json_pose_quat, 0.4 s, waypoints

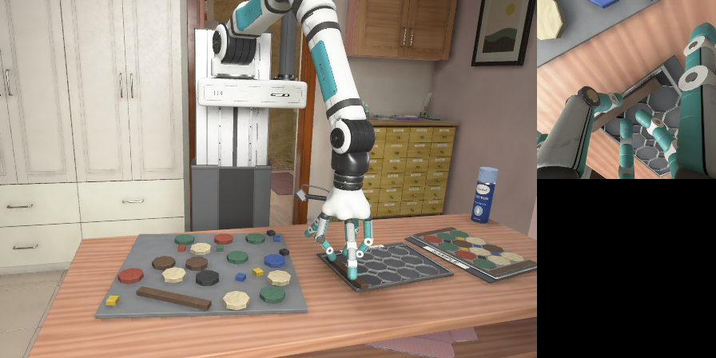R 599 214 47, 1 0 -100, -17 99 0, 26, tips 0 -21 146, 105 -34 136, 12 17 146, -12 17 146, -110 -36 132. Base. Camera 1347 -52 412, -96 13 -26, 13 99 4
{"arm": {"position": [0.599, 0.214, 0.047], "rotation": [0.003, -0.085, 0.996, 0.000], "gripper": 0.026, "thumb": [0.000, -0.021, 0.146], "index": [0.105, -0.034, 0.136], "middle": [0.012, 0.017, 0.146], "ring": [-0.012, 0.017, 0.146], "little": [-0.110, -0.036, 0.132]}, "base": [0.000, 0.000, 0.000]}

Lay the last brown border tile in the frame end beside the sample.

{"arm": {"position": [0.614, 0.161, 0.069], "rotation": [0.000, 0.091, 0.996, -0.001], "gripper": 0.028, "thumb": [0.000, -0.022, 0.146], "index": [0.112, -0.037, 0.130], "middle": [0.013, 0.018, 0.147], "ring": [-0.013, 0.018, 0.146], "little": [-0.113, -0.037, 0.129]}}
